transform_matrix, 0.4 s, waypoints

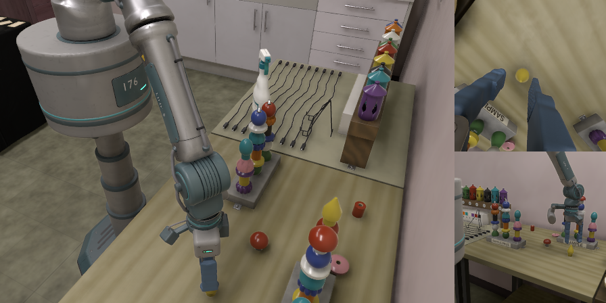R 598 -328 87, 0 0 -100, -58 82 0, 45. Base. Camera 829 -688 731, -36 69 -62, 89 46 0
matrix: -0.818 -0.576 0.001 0.598 -0.576 0.818 0.003 -0.328 -0.002 0.002 -1.000 0.087; gripper: 0.045
base: 0.000 0.000 0.000

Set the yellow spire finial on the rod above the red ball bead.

matrix: -0.818 -0.575 0.001 0.603 -0.575 0.818 0.003 -0.328 -0.003 0.002 -1.000 0.021
